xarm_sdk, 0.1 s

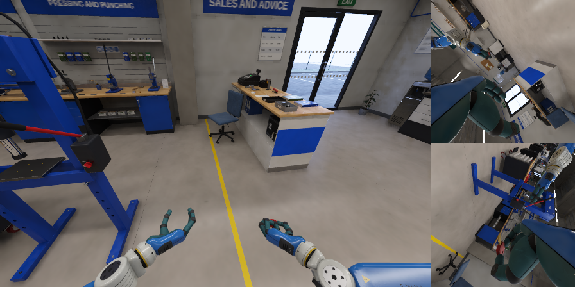R 450 -217 950, 93 -16 -34, 17 98 0, 11, tips 17 27 107, 18 64 108, 6 44 67. L 450 133 990, 100 0 -9, 0 100 0, 59, tips 15 -10 125, 21 -84 126, 4 -84 125. Base. Head 0 32. Camera 140 -1 1489, 85 0 -53, 0 -100 0
right.set_servo_cartesian([450.5, -217.3, 949.8, 179.3, 70.1, 169.2])
right.set_gripper_position(100)
right.move_thumb(17.0, 27.5, 106.9)
right.move_index(17.5, 64.0, 108.1)
right.move_middle(6.2, 43.7, 67.3)
left.set_servo_cartesian([450.5, 132.7, 990.3, 179.1, 85.0, 179.1])
left.set_gripper_position(525)
left.move_thumb(15.3, -9.8, 124.7)
left.move_index(21.0, -84.0, 125.5)
left.move_middle(4.2, -84.2, 125.2)
base.move(0.0, 0.0, 0.0)
head.move(0.0, 32.1)

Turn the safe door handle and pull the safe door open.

right.set_servo_cartesian([451.2, -217.1, 949.5, 179.4, 70.0, 169.4])
right.set_gripper_position(75)
right.move_thumb(16.5, 28.8, 105.9)
right.move_index(18.7, 60.2, 107.1)
right.move_middle(6.2, 43.7, 67.2)
left.set_servo_cartesian([451.3, 132.8, 989.9, 178.9, 84.9, 178.9])
left.set_gripper_position(526)
left.move_thumb(15.3, -9.5, 124.7)
left.move_index(21.0, -84.3, 125.6)
left.move_middle(4.2, -83.9, 125.4)
base.move(65.0, 7.2, -0.9)
